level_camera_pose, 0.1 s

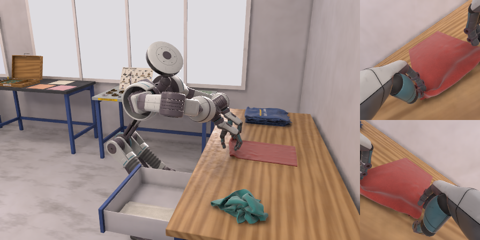R 306 723 1687, 0 100 0, 97 0 -26, 48, tips 21 23 153, 30 92 155, 6 92 155. L 368 744 1921, -3 100 1, -97 -4 26, 0, tips 21 -55 152, 36 -68 155, 7 -59 152. Base. Camera 1587, 0 31 95, 100 0 0
R577681672500600500597500474048t500500500i500500500m500500500 L592686730497600501403496526000t500500500i500500500m500500500 B500500500

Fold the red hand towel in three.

R577681672500600500597500474049t500499500 L592688730495600501403495526000t505470485i493522490m500507496
